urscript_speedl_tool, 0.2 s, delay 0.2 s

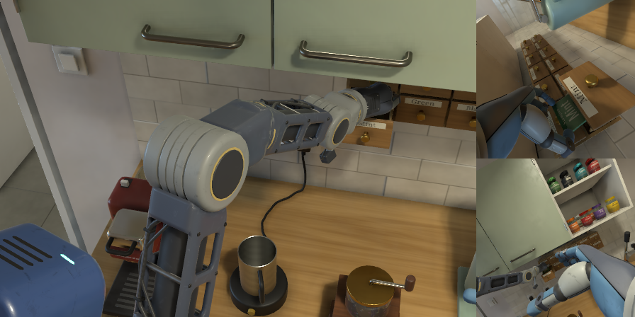R 257 563 403, -68 14 72, 71 -12 69, 81, tips 13 -10 103, 18 89 104, 3 90 105, -11 90 102. L 214 747 931, 1 42 91, -100 6 -2, 35, tips 13 -7 96, 13 -71 96, 5 -38 52, -9 -36 47. Camera 1210, -3 70 72, 100 5 0

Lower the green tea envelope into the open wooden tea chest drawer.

speedl(in_tool([0.000, 0.000, 0.000, 0.00, 0.00, 0.00]), a=5) # right
rq_move(0) # right
set_thumb([0.000, 0.000, 0.000]) # right
set_index([0.000, 0.000, 0.000]) # right
set_middle([0.000, 0.000, 0.000]) # right
set_ring([0.000, 0.000, 0.000]) # right
speedl(in_tool([0.032, 0.004, 0.018, 0.00, 0.28, 0.03]), a=5) # left
rq_move(190) # left
set_thumb([0.000, 0.000, 0.000]) # left
set_index([0.000, 0.000, 0.000]) # left
set_middle([0.000, 0.000, 0.000]) # left
set_ring([0.000, 0.000, 0.000]) # left
